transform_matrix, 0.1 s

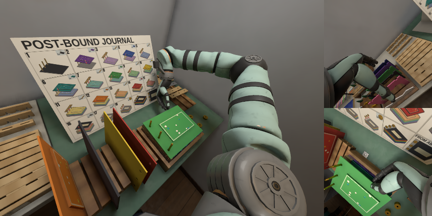R 413 -367 87, -91 29 -28, 33 12 -94, 3, tips 14 33 104, 16 49 105, 3 48 105. L 431 270 233, 0 0 -100, -100 0 0, 81, tips 13 10 103, 18 -89 104, 3 -90 105. Base. Head -44 32. Camera 224 -63 411, 41 -59 -69, -66 -72 22
right matrix: 0.242 0.328 -0.913 0.413 0.948 0.118 0.294 -0.367 0.205 -0.937 -0.282 0.087; gripper: 0.003; thumb: 0.014 0.033 0.104; index: 0.016 0.049 0.105; middle: 0.003 0.048 0.105
left matrix: 0.000 -1.000 -0.002 0.431 -1.000 0.000 -0.002 0.270 0.002 0.002 -1.000 0.233; gripper: 0.081; thumb: 0.013 0.010 0.103; index: 0.018 -0.089 0.104; middle: 0.003 -0.090 0.105
base: 0.000 0.000 0.000
head: -0.772 0.550

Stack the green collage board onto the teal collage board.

right matrix: 0.212 0.416 -0.884 0.423 0.947 0.137 0.292 -0.373 0.243 -0.899 -0.365 0.089; gripper: 0.013; thumb: 0.013 0.027 0.104; index: 0.017 0.054 0.105; middle: 0.003 0.052 0.105
left matrix: 0.000 -1.000 -0.001 0.431 -1.000 0.000 -0.002 0.270 0.002 0.001 -1.000 0.233
